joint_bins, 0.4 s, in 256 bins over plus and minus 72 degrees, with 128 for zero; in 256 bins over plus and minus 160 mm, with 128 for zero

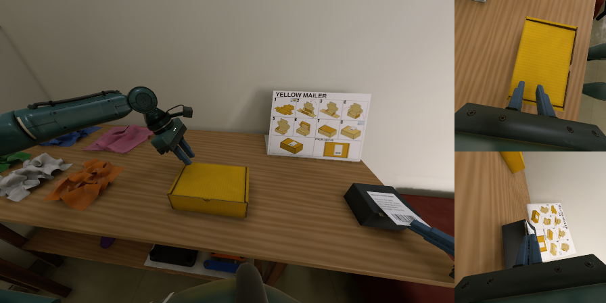R joints 30 109 -84 109 -133 -54 120, 355 -430 89, 81 57 -14, 17 1 99, 0. L joints 98 54 -92 100 110 -73 -48, 485 178 146, 7 -42 -91, -100 2 -8, 24. Torso joints 295. Base. Camera 116 10 458, 80 9 -59, 11 -99 0

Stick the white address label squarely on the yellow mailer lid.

131 140 136 153 137 144 123 0 128 128 128 128 128 128 128 56 128 128 128 128
